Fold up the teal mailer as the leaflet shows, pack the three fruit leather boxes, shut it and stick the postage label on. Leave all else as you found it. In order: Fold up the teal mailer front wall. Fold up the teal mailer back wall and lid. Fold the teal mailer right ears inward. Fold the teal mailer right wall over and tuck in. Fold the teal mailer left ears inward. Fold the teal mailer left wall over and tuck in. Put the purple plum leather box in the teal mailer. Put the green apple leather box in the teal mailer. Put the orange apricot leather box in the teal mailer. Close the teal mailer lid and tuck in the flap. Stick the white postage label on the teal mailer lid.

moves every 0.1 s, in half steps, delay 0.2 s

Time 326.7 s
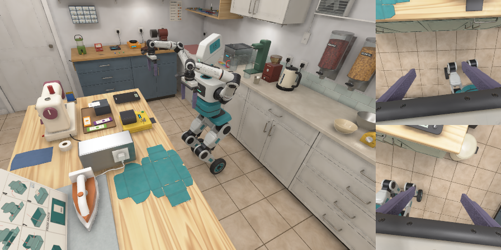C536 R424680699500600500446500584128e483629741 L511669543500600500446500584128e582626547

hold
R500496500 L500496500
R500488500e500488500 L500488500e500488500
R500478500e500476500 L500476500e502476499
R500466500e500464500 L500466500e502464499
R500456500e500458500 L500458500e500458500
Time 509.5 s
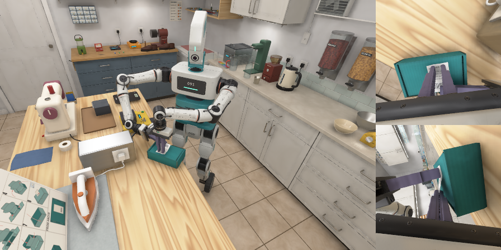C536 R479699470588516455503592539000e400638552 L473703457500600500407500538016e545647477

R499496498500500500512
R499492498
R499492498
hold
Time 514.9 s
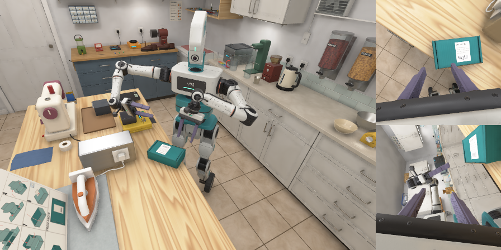C536 R454662499594499465514593535070e390629590 L509680461478596481408486537070e591644470

L520490494
hold
hold
hold
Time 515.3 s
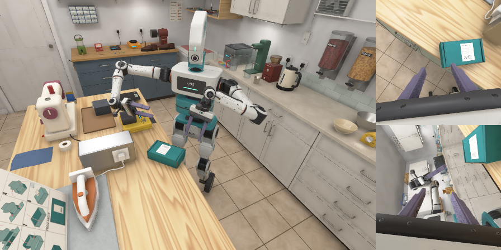C536 R454662499594499465514593535070e390629590 L517676459472594478409482538070e604644473

hold
hold
hold
hold
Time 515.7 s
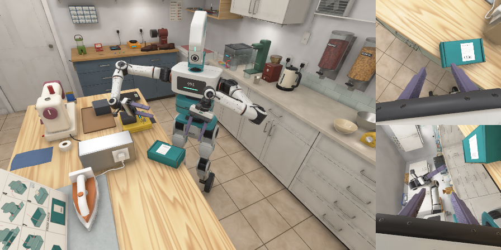C536 R454662499594499465514593535070e390629590 L517676459473594478409482537070e604644473

hold
hold
hold
hold
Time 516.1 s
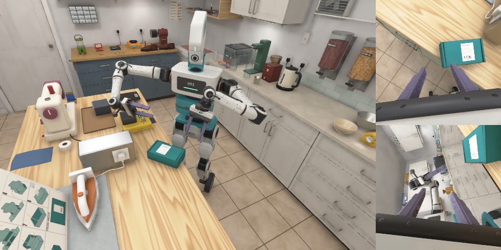C536 R454662499594499465514593535070e390629590 L517676459473594478409482537070e604644473

done
